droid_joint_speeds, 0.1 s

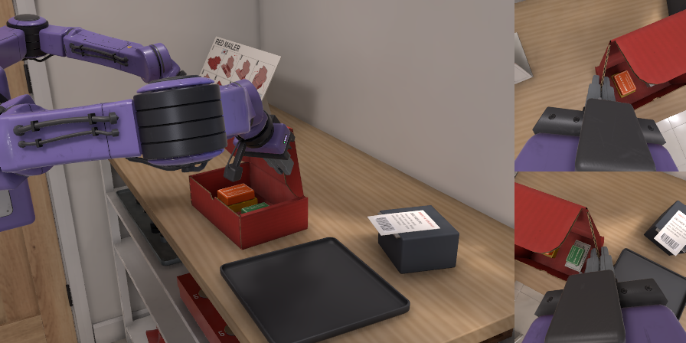R joints 109 53 63 113 -102 -50 56, 591 -152 170, 61 27 -74, 49 -87 8, 6. L joints 99 52 76 109 -99 -54 47, 599 134 172, 59 -31 -75, -55 -83 -9, 6. Torso joints 798. Base. Camera 26 -1025 596, 46 80 -39, 86 -51 -3

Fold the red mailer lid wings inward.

[-0.06, -0.24, 0.09, 0.23, -0.42, -0.76, 1.56, 0.96, 0.00, -0.17, -0.02, 0.26, -0.60, -0.57, 1.60, 0.95, -0.027, 0.000, 0.000, 0.00]
